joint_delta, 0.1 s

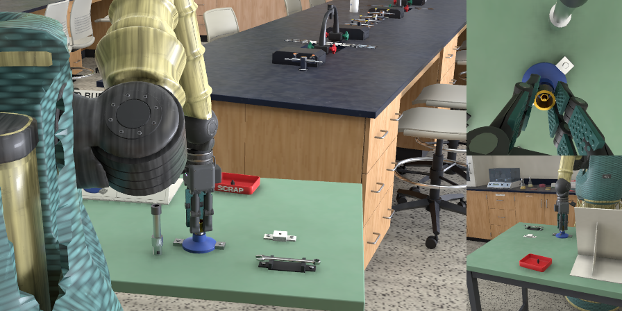R joints 132 -1 -9 121 -146 14 -145, 606 -290 922, 0 1 -100, 96 28 0, 24. Torso joints 741. Camera -848 -328 1575, 95 -3 -32, -3 -100 0

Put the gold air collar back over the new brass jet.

R495503502499501494498495
